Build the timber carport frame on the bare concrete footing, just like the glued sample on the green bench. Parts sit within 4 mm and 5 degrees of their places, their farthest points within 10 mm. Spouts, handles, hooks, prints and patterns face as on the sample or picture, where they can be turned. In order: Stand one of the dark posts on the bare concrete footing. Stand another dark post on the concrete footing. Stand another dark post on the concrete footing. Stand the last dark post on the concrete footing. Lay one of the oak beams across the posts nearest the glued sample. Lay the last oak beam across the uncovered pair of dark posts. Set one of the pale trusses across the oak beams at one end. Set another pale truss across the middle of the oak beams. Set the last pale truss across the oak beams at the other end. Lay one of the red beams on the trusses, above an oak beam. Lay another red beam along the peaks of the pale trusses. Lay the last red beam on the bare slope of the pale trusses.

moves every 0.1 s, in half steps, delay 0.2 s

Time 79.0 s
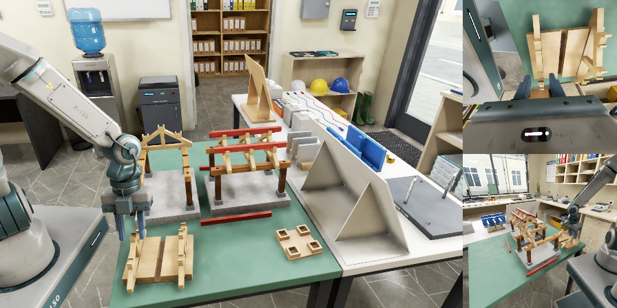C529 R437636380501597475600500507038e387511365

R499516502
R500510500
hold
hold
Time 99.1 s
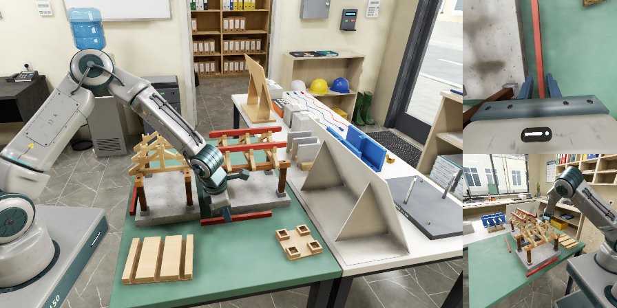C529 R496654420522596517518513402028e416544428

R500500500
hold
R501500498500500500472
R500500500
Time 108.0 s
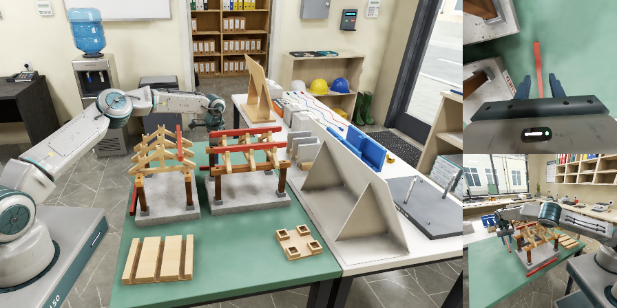C529 R485649497500600499496501600038e413575450

hold
R501506498
R500514496
R500522496
R501524498
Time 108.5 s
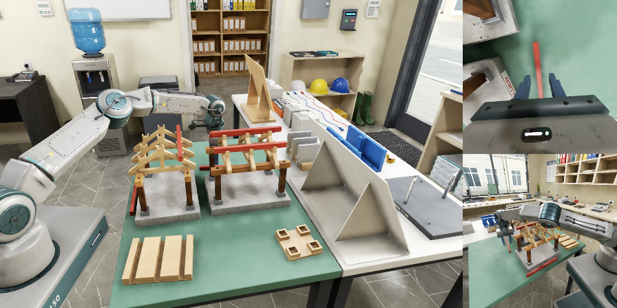C529 R485650497500600499496501600038e412575450

R500524500
R500518500
R500510500
R500504500
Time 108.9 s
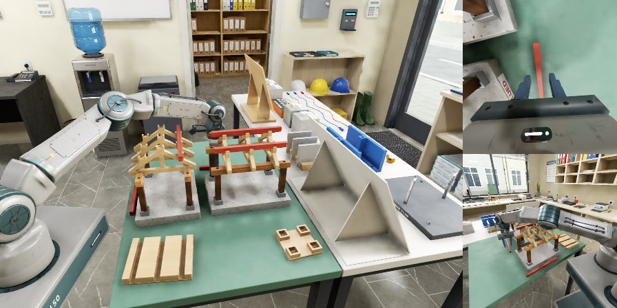C529 R486655497500600499496501600038e413578451

hold
R498500499500500500462
hold
R501500498
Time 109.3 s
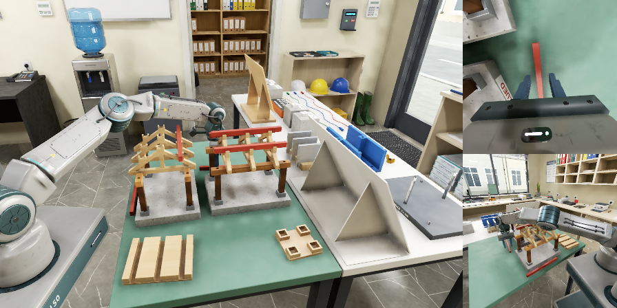C529 R486657497500600499496501600038e413578451

hold
hold
hold
R500488500
R500472500
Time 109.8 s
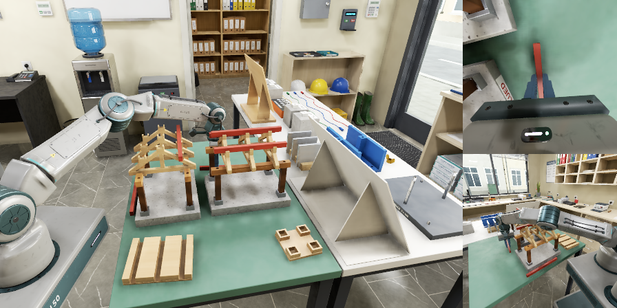C529 R486657497500600499496501600011e413578451

R498450499
R496434500
R492420502500504500500
R486414504500508500500
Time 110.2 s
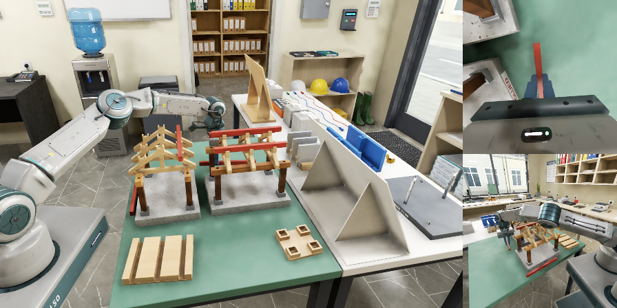C529 R485649497500600499496501600011e412576451

R476412505500512500500
R466412506500514500500
R454412507500520500500
R444412509499528502500
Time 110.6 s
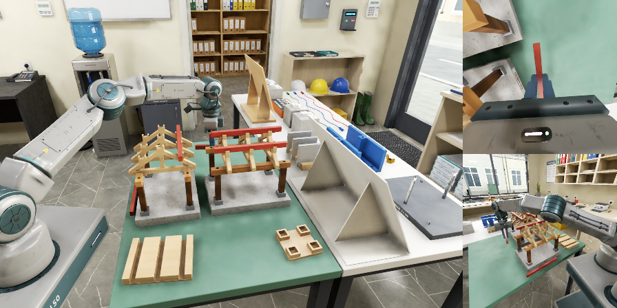C529 R481631498500600499503501600011e409567449

R436412506499534502500
R429416502502538501500
R424420495502546501500
R421422484499552502500
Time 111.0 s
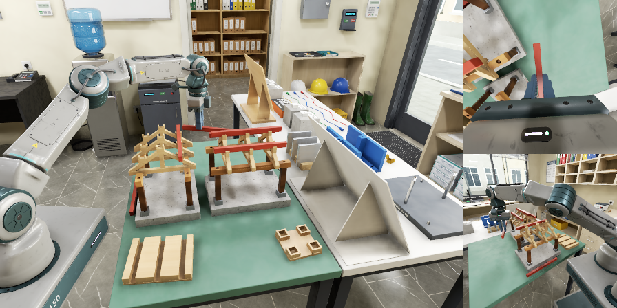C529 R469612500500600499525501597011e400558447

R428430472499554502500
R433438460500556500500
R444444446500558500500
R455448434499558502500
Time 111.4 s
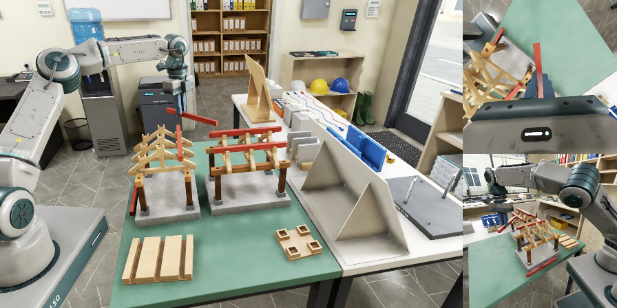C529 R453596496499600500560501580011e385546444

R468456421499556502500
R476464411499556502500
R485478407499552502500
R496494412499544502500
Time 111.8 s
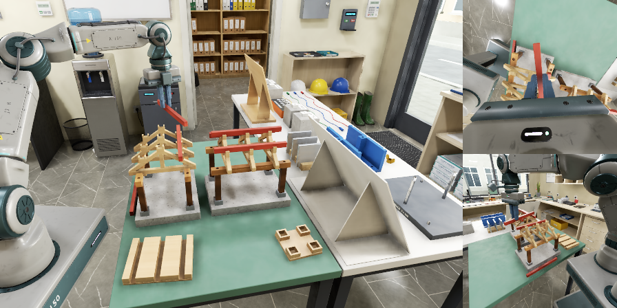C529 R444585481499600500588501548011e370536436

R503514432500532500500
R503526455498520499500
R500530477498510499500
R501528491
